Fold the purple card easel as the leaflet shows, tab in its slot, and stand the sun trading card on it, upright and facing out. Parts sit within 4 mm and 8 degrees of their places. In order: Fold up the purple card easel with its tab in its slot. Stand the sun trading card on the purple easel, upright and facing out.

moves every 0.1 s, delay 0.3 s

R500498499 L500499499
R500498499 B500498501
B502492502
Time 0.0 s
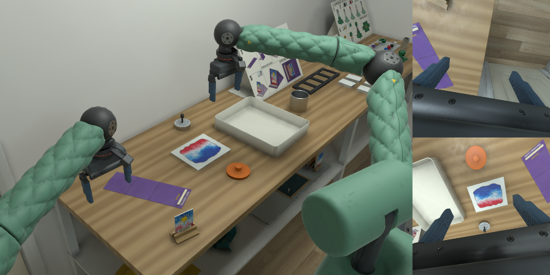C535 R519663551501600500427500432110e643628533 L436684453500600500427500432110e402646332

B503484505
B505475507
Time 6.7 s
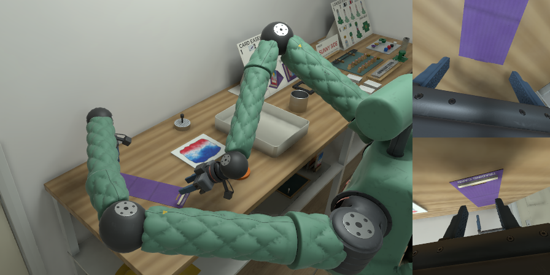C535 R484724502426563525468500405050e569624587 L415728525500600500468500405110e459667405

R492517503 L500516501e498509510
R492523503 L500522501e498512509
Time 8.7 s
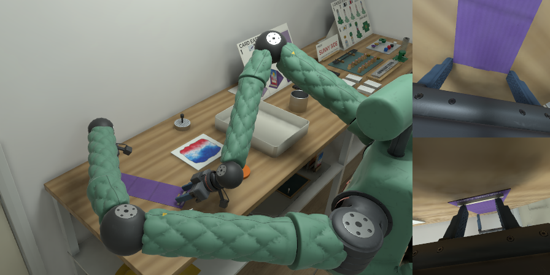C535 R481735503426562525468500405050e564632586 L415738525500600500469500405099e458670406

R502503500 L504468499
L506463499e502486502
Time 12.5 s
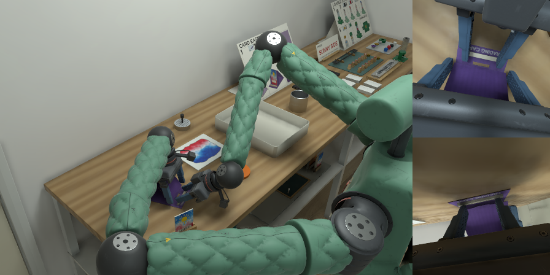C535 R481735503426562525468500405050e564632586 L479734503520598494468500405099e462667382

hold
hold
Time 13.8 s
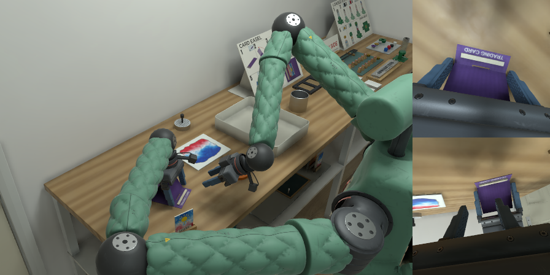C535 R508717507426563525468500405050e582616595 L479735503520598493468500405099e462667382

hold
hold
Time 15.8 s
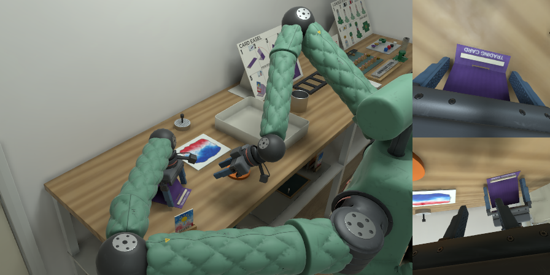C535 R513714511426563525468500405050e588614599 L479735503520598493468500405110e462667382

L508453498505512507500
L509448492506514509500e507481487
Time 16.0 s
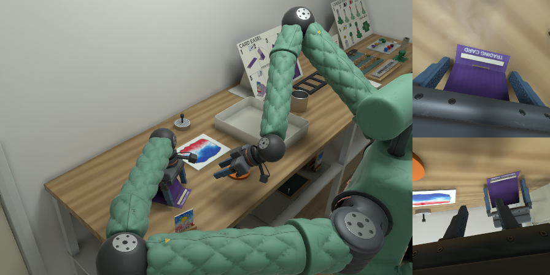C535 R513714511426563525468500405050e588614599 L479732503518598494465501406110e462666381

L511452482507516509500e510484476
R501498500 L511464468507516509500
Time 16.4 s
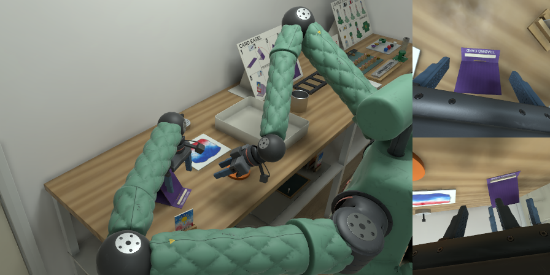C535 R514714511426563525468500405050e588614599 L483713499506600501448504415110e466659374

L510491444506515509500
L511495447506515508500
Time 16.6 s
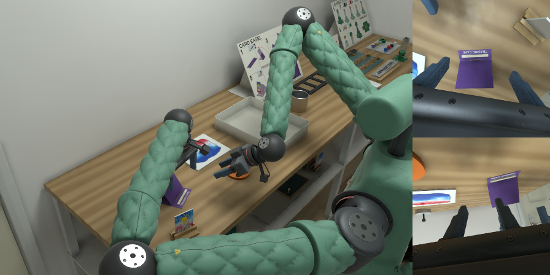C535 R513714511426563525468500405050e588614599 L484709493501600504440504420110e467658369

L511499448506514508500
L509500453505513507500
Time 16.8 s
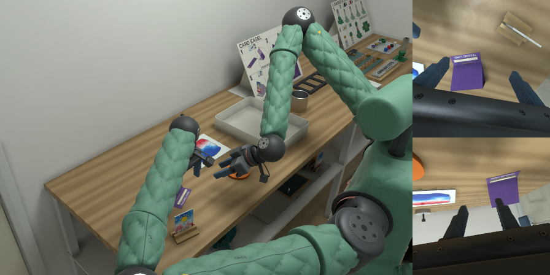C535 R513714510426563525468500405050e588614599 L486706481495599510431503428110e472661355

L507500465504509505500
L505499480502506503500
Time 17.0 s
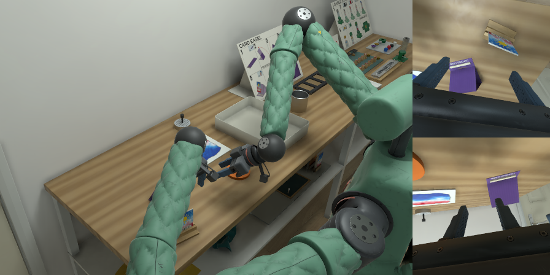C535 R513714511426563525468500405050e588614599 L488706467489598517422502438110e483668335

hold
hold
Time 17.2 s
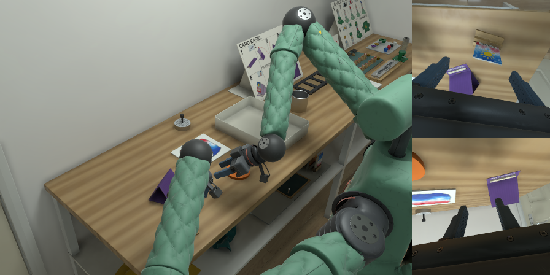C535 R513714510426563525468500405050e589615599 L490706461487597520418501443110e487671329

L501499501
hold
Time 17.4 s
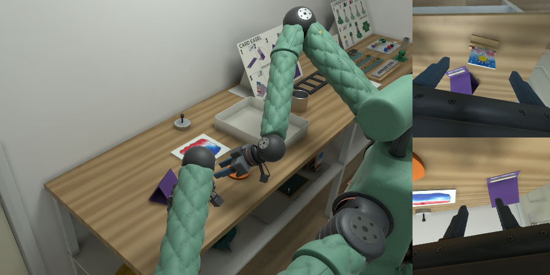C535 R513714510426563525468500405050e589615599 L490706457486597522416500446110e492674323

hold
hold
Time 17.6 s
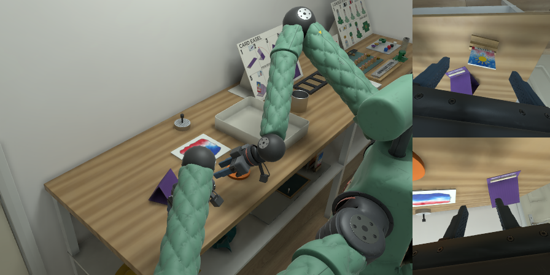C535 R513714511426563525468500405050e589615599 L490706457486597521416500446110e492674322

L502498499
hold
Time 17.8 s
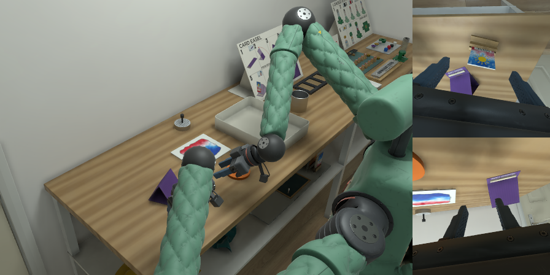C535 R513714510426563525468500405050e588615599 L490706457486597521416500446110e492674322

hold
L501499500
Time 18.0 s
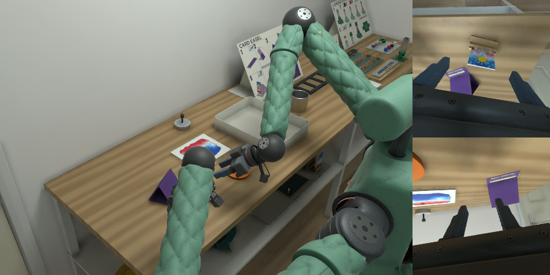C535 R513714510426563525468500405050e588615599 L490706457486597521416500446110e492674322

hold
L501500500501500500466
L499508502
L496517504
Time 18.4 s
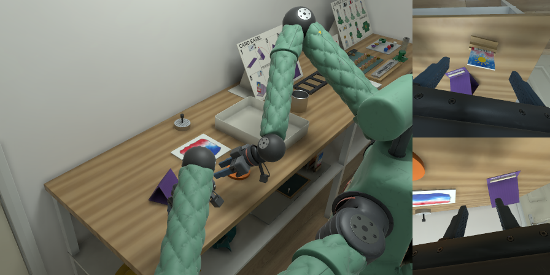C535 R513714511426563525468500405050e588615599 L490706457486597521416500446110e492674322

L495524506e497502504
L495526506
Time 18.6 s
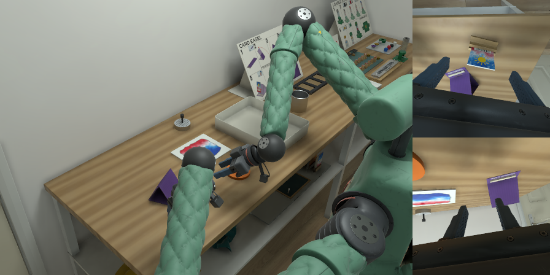C535 R513714511426563525468500405050e588615599 L490707457486597522416500446098e493675321

L497523505
L498518504
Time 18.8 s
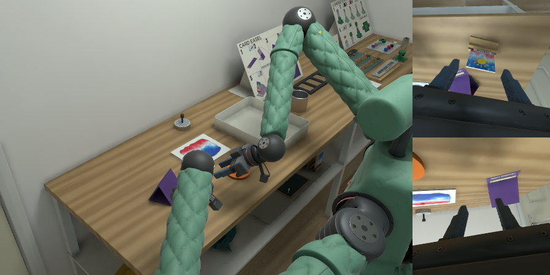C535 R513714510426563525468500405050e588615599 L489710457486597522416501446076e492676322

L500509503
hold
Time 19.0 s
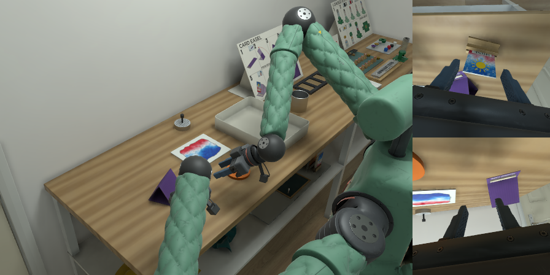C535 R513714511426563525468500405050e588615599 L488716459486597522416501446076e492676322

hold
hold
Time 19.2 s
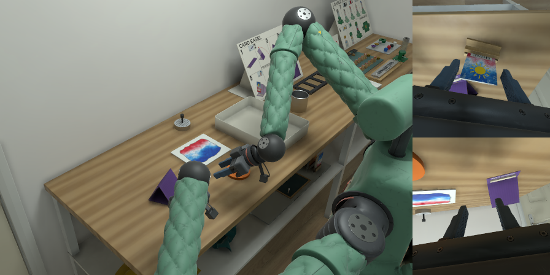C535 R513714511426563525468500405050e588615599 L487720460486597522416501446076e491677323

hold
L501499500499500501485
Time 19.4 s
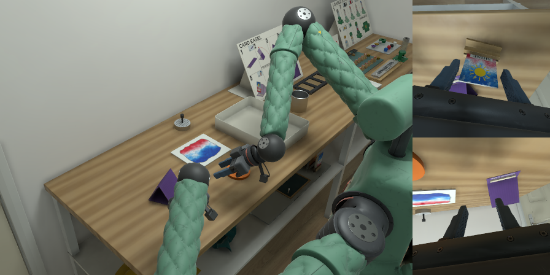C535 R513714511426563525468500405050e588615599 L487721460486597522416501446076e491677323

hold
L502498501500500500500
hold
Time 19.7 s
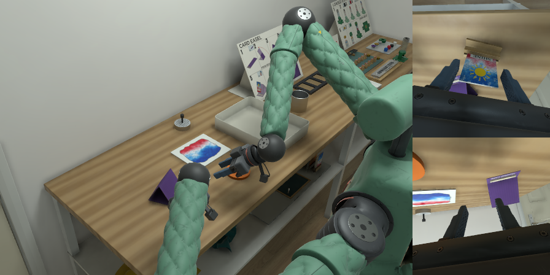C535 R513714510426563525468500405050e588615599 L487721460486597522416500446076e491677323

L501497500
L501489500
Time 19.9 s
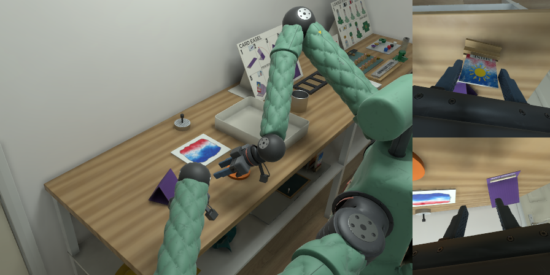C535 R513714511426563525468500405050e588615599 L487721460486597522416500446063e491677323

L501478500500499500500
L502465500498495497500
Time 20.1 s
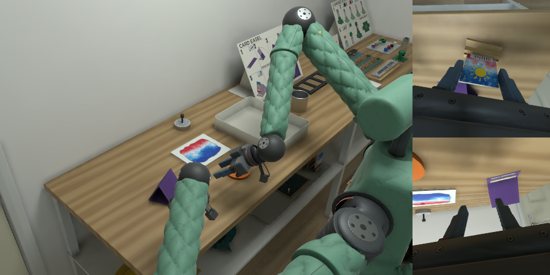C535 R513714511426563525468500405050e588615599 L487721460486597522416500446064e491677323

L502456501495490494500
L499457508494487493500e483476525
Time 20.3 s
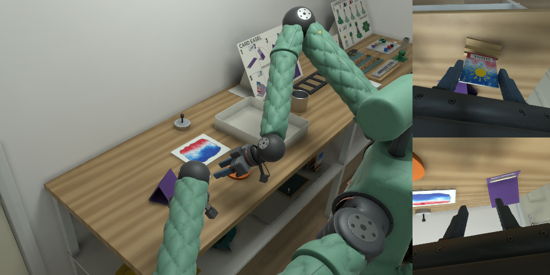C535 R513714510426563525468500405050e588615599 L487717460486597522416500445064e491676323

L496465518493486492500
L491481532493486492500
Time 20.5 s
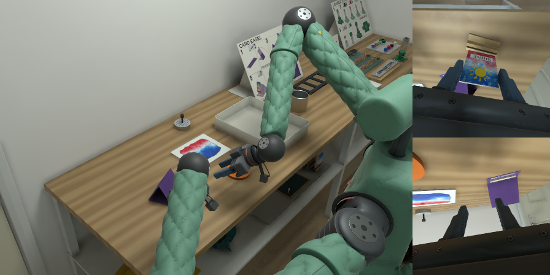C535 R513714510426563525468500405050e588615599 L487711460488597519419501442064e490675324

L486494545493486491500
L484503551493486491500
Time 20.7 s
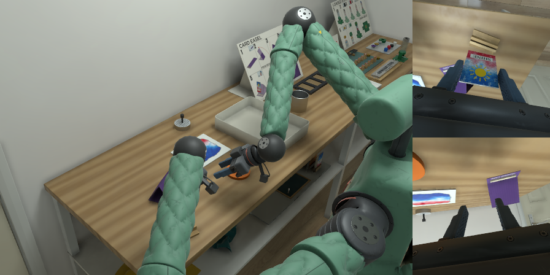C535 R513714511426563525468500405050e589615599 L486701463493599512427503432064e484667333

L484506553494486492500e472486562
L487512551494486492500e476490561
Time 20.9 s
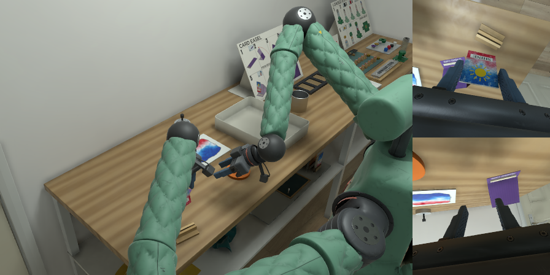C535 R513714511426563525468500405050e588615599 L483700472498600507435504424064e478662345

L491517545493486492500e480496555
L495526539493486492500e482505549
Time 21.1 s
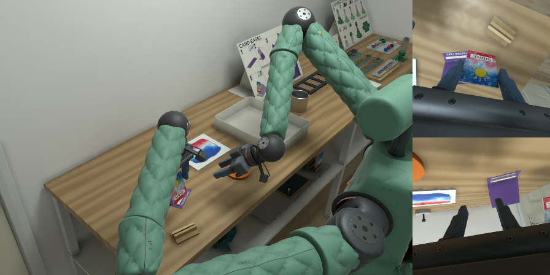C535 R513714511426563525468500405050e588614599 L479701484505600502443504418064e472659358

L499531532494487493500e486508541
L502529522496489494500
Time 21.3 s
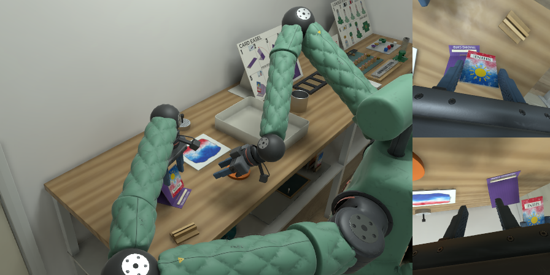C535 R513714511426563525468500405050e588614599 L477704491509600499450503414064e470658363

L503522513498493496500
L503512506499496498500
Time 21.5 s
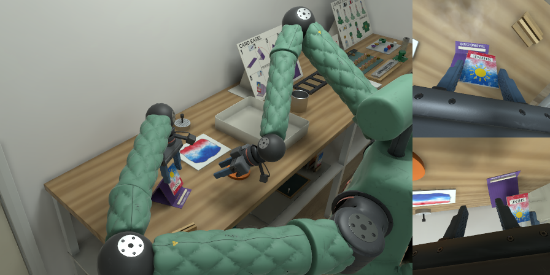C535 R513714511426563525468500405050e588614599 L476710499516599494459501409064e466658374

hold
L501498501
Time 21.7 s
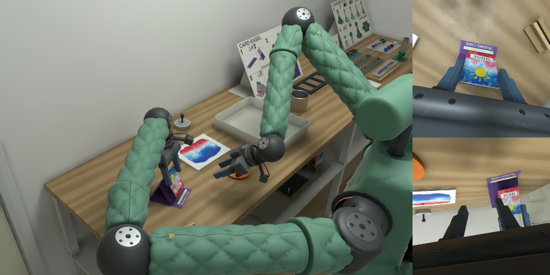C535 R513714511426563525468500405050e588614599 L477717503521598493467500406064e463661381

hold
hold
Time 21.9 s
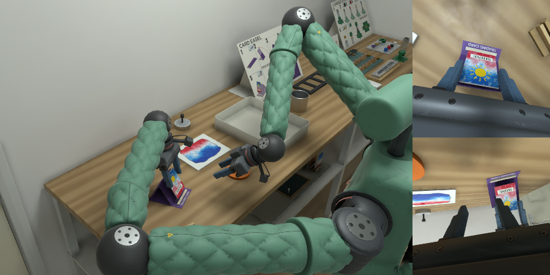C535 R513714510426563525468500405050e588614599 L477719504522597492468500405064e463661382

hold
L498503501500500501500
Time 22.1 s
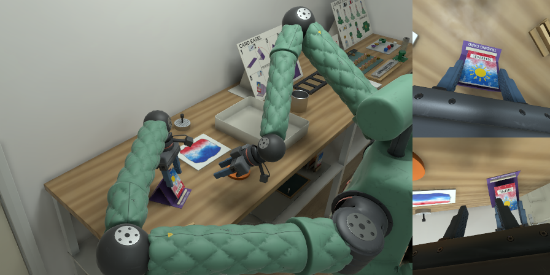C535 R513714510426563525468500405050e588614599 L477718504521597493468500405064e463661382

L496508502
L495510502
L496509501
